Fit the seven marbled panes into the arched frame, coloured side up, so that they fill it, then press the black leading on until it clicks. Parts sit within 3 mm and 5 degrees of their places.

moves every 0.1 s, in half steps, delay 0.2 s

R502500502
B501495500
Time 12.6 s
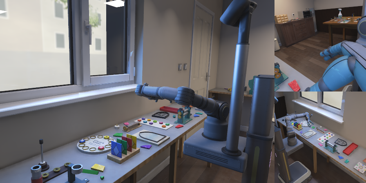C509 R547566584531560574595488470081t513490603i518589604m503590605e562541499

B504482500
B508467500
B511455500
B512452499
B510457499
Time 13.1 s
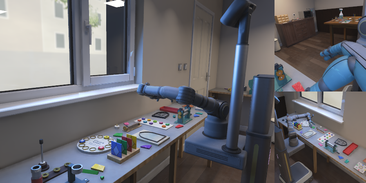C509 R552566595531560574595488470081t513490603i518589604m503590605e567541511

B507470500
B503487500
hold
R497498495
hold
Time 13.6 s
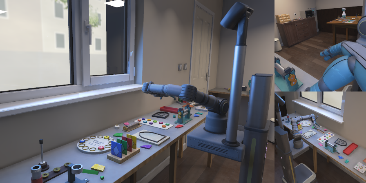C509 R558566608531560574595488470081t513490603i518589604m503590605e572541523

hold
hold
Ri499500500m500494500
Ri497500500m500472495
Ri496500500m501453477
Ri496500500m502457463
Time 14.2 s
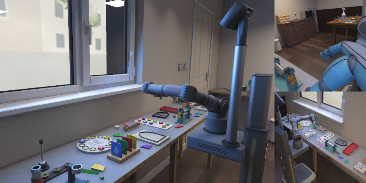C509 R557566607531560574595488470081t513490603i517589604m503586605e572541523

Rm503476467
Rm501492481
Rm500498493
Rm500499495
hold
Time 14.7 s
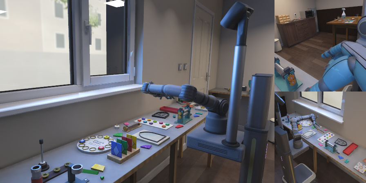C509 R557566607531560574595488470061t513490603i513588604m505537567e572541523

R496498499498496502500
R486494496493486507500
R471486490484472516500e524476477
R450474481476454527500e537462465
R430462468467436534500e555450457
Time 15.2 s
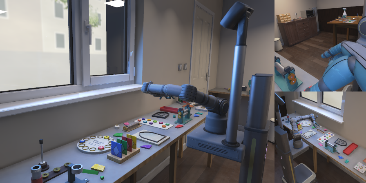C509 R556566607527562574596489474060t513489603i513588604m505536563e573539522

R412448453464416541500e574434452
R398434439461398547500e594424453
R388416425462384551500e611416461
R385398413468374556500e623412477
R392382408475370561500e632412497
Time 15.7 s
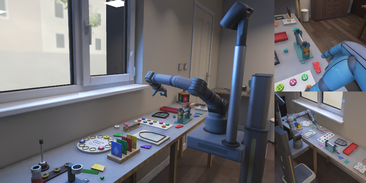C509 R538557597472578556595515527060t513489603i513588604m505536563e589527513

R404372407484372566500e635414519
R421370420492380570500e629418543
R435380434498396568500
R448402440503414563500
R455432433504432555500
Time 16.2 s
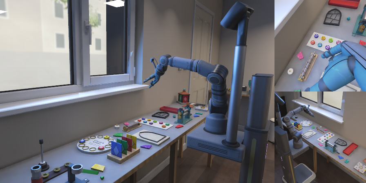C509 R515532576418556491527552581060t513489603i513588604m505536563e614509517

R464458412502446545500e566474548
R473476391499460534500e559486529
R488490375498468526500e555496508
R500496371497476520500e552506491
R512500378496482514500e549510483
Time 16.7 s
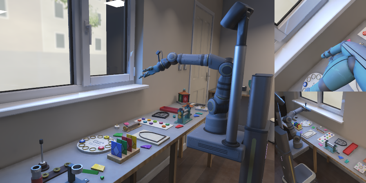C509 R507519557415527454472550582060t513489603i513588604m505536563e628504526

R517502399497488510500e543512482
R516502432497492506500
R509500463
R504500486
hold
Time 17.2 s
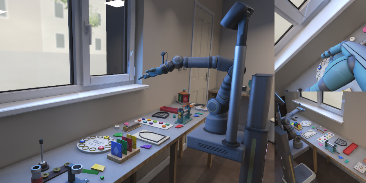C509 R510519535419519445459549577060t513489603i513588604m505536563e636506523

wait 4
R499498504
hold
R499498506
hold
hold
hold
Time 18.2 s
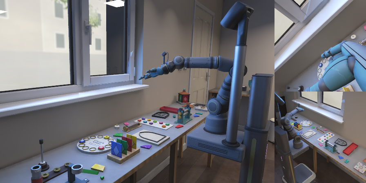C509 R510519534419519444459549577060t513489603i513588604m505536563e636506523

hold
R500498500500498502500
R500498498499496504500
R499496494499494508500
R497498490498490512500
R494502489498488516500
R492510487499488518500
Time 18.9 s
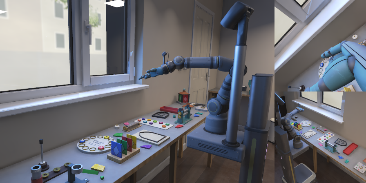C509 R510518533420517442455548576060t513489603i513588604m505536563e637505525

R490526488502492516500
R488548488505494511500
R488576488508498503500
R488606486515502494500
R496636485522506485500e456486564
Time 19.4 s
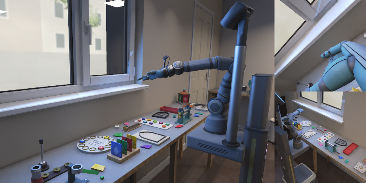C509 R509523530423509437445542572060t513489603i513588604m505536563e637501537

R507660483532508476500e448490553
R523678481541506466500e440494540
R541688482550504459500e436498521
R558688488557502454500e436502507
R571676496559500452500
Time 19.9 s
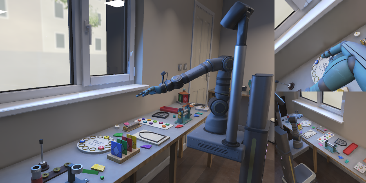C509 R509553527423531444454534582060t513489603i513588604m505536563e627499547

R578656503559498452500
R579630509557496456500
R573604515550494461500
R561576515541494470500e475506480
R542550514529496478500
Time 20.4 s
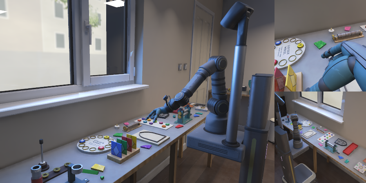C509 R524588527440572466460510591060t513489603i513588604m505536563e616500545

R525526508
hold
R503504505502500498500
hold
hold
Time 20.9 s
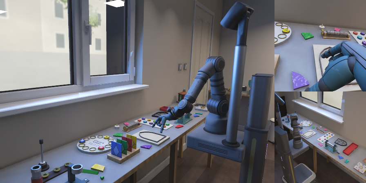C509 R532596530450584477459500591060t513489603i513588604m505536563e614501543

hold
hold
hold
R500498500
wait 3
R494488499497512506500
R488478496496526512500t500502501i500497501
R481480491495546520500t500508501i500492501
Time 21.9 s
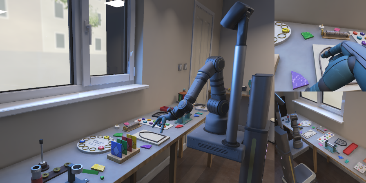C509 R532596529449583478460500592060t513489603i513588604m505536563e614501543

R478496487494560525500t500512501i500488501
R474538484496566530500t500512501i500490500
R476576486498562528500
R481604489499546522500t500505499i500494499e397578414
R489608494500530514500t500503498i500497499
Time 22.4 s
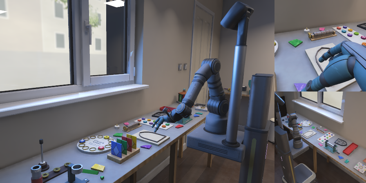C509 R526599527432573499498500600040t513503606i513574606m505536563e601507533

R496594499t500505499i500496500
R500572502t500506500i500492500m500500499
R500544502t500501500i500499500
Rt500503500i500497500
Rt500501500i500503500
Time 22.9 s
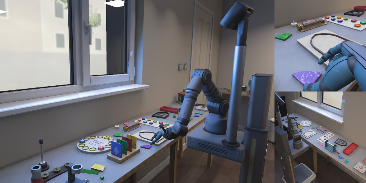C509 R525616527427568508511500599030t513509605i513566605m505536562e589519522

hold
Rm500500501
hold
R495496505
R483492508
R472496512
R466508513500502502500
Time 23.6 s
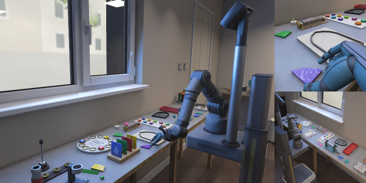C509 R524617527428569508511500599030t513510605i513569605m505536563e588520522

R470520512
R480526509
R491522505
R497514504
hold
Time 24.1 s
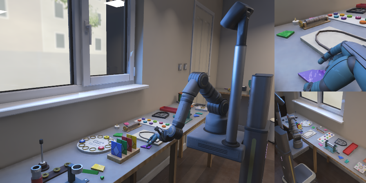C509 R519620529427568509512500599030t513510605i513569605m505536563e584523522

hold
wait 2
R500504502
R500508502
R500512500
R500514500
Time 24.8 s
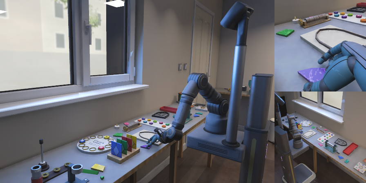C509 R519621529427568508511500599030t513510605i513569605m505536563e584524521

R500514500
R500514502
R502514502
R500498502t499500500
Rt498500500
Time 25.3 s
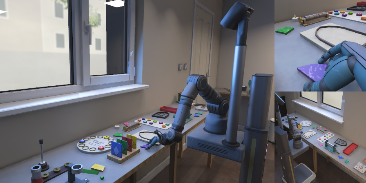C509 R519624528427568509512500599030t514510605i514569605m505536563e583526520

Rt497500500i498501500
hold
Rt498499500i499501500
hold
hold
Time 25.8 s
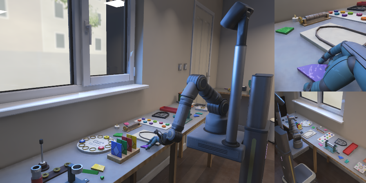C509 R518623528427568508511500599031t513510605i512569605m505536563e583526521

R501500504500500498500
Rt499503500i500497500
Rt499504500i500495500
Rt500504500
Rt499504500i500495500
Rt499504500i500494500
Rt499504500
Rt499504500i500494500
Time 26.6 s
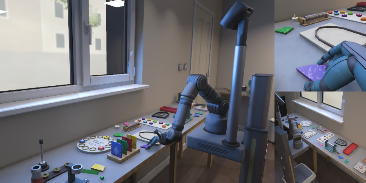C509 R519623529428568509511500599025t513513605i513564606m505536563e583526521

Rt499505500i500494500
Rt499503499i500496499m500500499
Rt500508498i501492498m500500498
Rt501514497i502487496m500500497
Rt500512498i501489498m500500497
Rt500507499i501494499m500500497
Rt499506499i500496499m500500497
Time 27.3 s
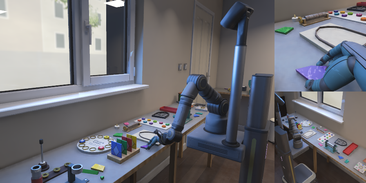C509 R519624529428569509511500599019t513516604i513559605m505536560e583526521

Rt500506499
R502500502i500495499m500500497
hold
hold
R500496502
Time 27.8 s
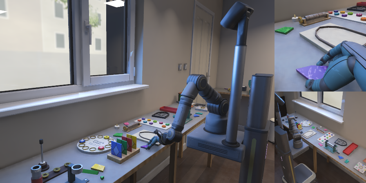C509 R519624529428568509511500599020t513516604i513560605m505536555e583526521

R499472506
R500442516500500502500
R500412542499502506500
R502398573501504510500
R502406609502506512500
R502428638502508512500
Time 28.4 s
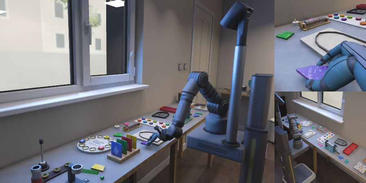C509 R519614532427567509512500599020t513516604i513560605m505536555e588517526

R502458656501510506500
R501484660500510500500
R503506646499510492500
R502522626498508488500
R503532591498506488500i501493499m500501499
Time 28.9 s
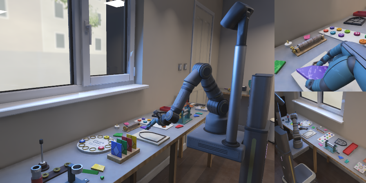C509 R518603561424564513517500598020t513516604i513560605m505536555e593510538

R501536561497502490500i501494499
R501526535
hold
hold
hold
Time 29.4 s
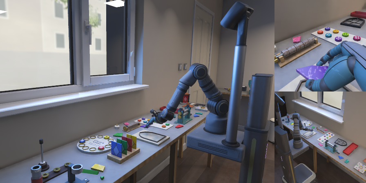C509 R518609576429569515520500598020t513516604i513560605m505537554e589512541

hold
R502510500500502500500
R502522500
R502534500
R502542500
R502540500e472526484
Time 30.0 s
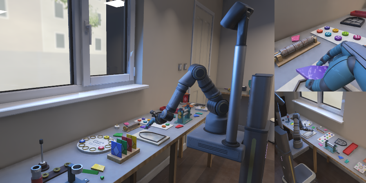C509 R519611576429569515521500598020t513516604i513560605m505537554e587514541

R502532500t500504499i500495499
R502520500t500501500i500498500
R502512502t500499500i500501500
Rt500499500i500502500
Rt500498500i500502500
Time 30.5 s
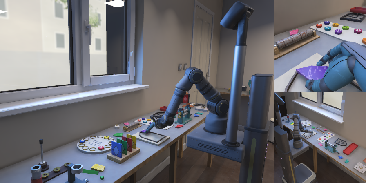C509 R519618576429569515521500598022t513515604i513560605m505537554e582518538

Rt500498500i500502500
Rt500496500i500505500m500500502
Rt500498500i500505500m500499504
Rm500500505
Rm500500505
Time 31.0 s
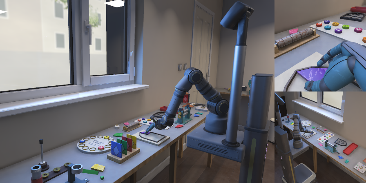C509 R519619576429569515521500598027t513512604i513565605m505537555e582518538

Rm500500504
R499484504
R497458506
R489426519500498498500t500495500i500505500m500500501
R479396535501494496500t500491500i500509500
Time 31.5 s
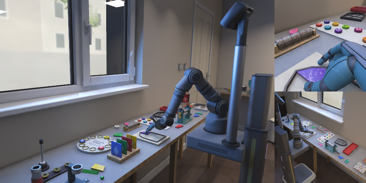C509 R519617576429569515521500598028t513511604i513567605m505537562e584517539

R465386564499486490500
R451390590498476486500i500505500
R435408612497468479500
R427430627497460475500
R420454634500456472500
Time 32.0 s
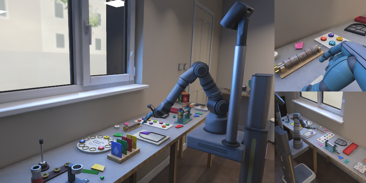C509 R512598587433574509512499599041t513503604i512576606m505537562e595508547

R417476640502452470500
R415502639504452470500
R417526640504454472500
R425552631505458477500
R432578618505462480500
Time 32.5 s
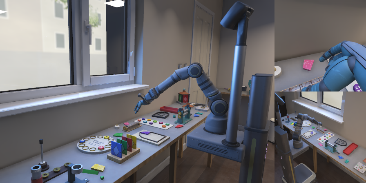C509 R496592613451587491482499598042t513503604i512576606m505537562e587515568

R448596596504470484500
R463606572502480488500
R478600543501488494500
R489586523
R495560509
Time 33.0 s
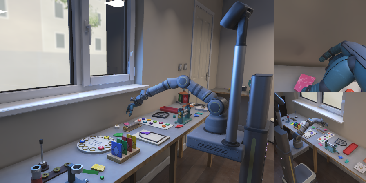C509 R484608633465593485460500592042t513503604i512576606m505537562e580540588

R500534502
R500514500
hold
hold
hold
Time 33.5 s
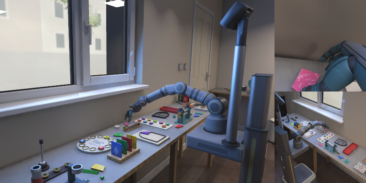C509 R483618635466593484458500591042t513503604i512576606m505537562e578546589

hold
hold
hold
R502500500
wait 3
R501492496
R499490490500498500500
R498498486
R496512485500496500500
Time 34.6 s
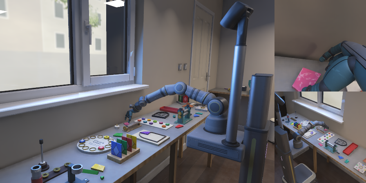C509 R483618634466593484458500591042t513503604i512576606m505537562e578545589

R497524492
R499528496
R500526498
R500520500e491510493
hold
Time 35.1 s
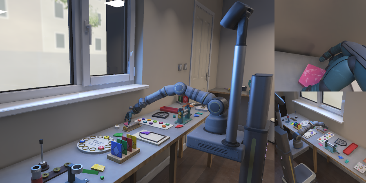C509 R482622632466593484457500590042t513503604i512576606m505537562e577547589

hold
hold
R502500500t500504500i500498500
Rt500506500i500496500
Rt500506500
R500500500t500505500i500496500
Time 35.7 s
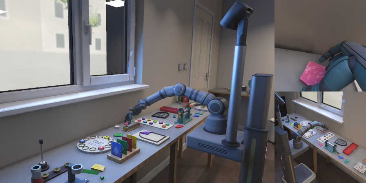C509 R482623632466593484457500590038t513505604i512574606m505537562e576547588

Rt500504500i500496500
Rt500504500i500496500
Rt500504500i500496500
Ri500496500
Rt500502500i500497500
Rt500507499i501492499m500500498
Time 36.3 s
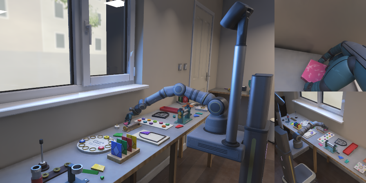C509 R482623632466593484457500590029t513512604i513568605m505537561e576547588

Rt500512499i501487499m500500497
Rt500513498i501487498
Rt501515498i501486498m500500497
Ri501486498
Rt501515498m500500497
hold
hold
Rm500500498
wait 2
R500496502m500500498
R497494504
R493492507
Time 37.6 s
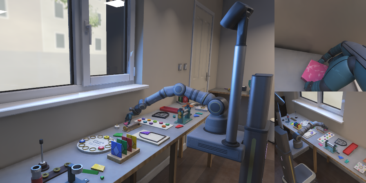C509 R482623632466593484457500590028t513512604i512567605m505537555e576547588

R493490507
R499470510
R507442509
R514404502500498500500
R518380486500494500500
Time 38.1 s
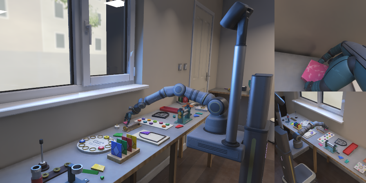C509 R482619634466593484457500590028t513512604i512567605m505537553e577547589

R513378449500484500500
R509394410500476500500
R512432376500472500500
R521466357500470500500e531416450
R534498347500472500500
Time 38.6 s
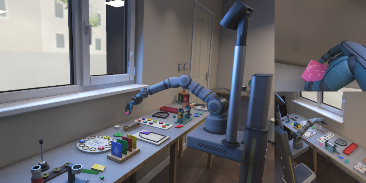C509 R484598622468593481447500585028t513512604i512567605m505537553e585529586

R548514347500474498500
R562526351498476498500
R571532359498478498500
R573534373498482498500
R571534389498484498500
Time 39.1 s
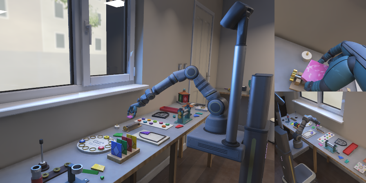C509 R494600591472593476433499574028t513512604i512567605m505537553e591514571

R569532403498486500500e506474376
R572532409498488500500e508484374
R573532412500488500500
R575532416500490500500
R572536423500490500500
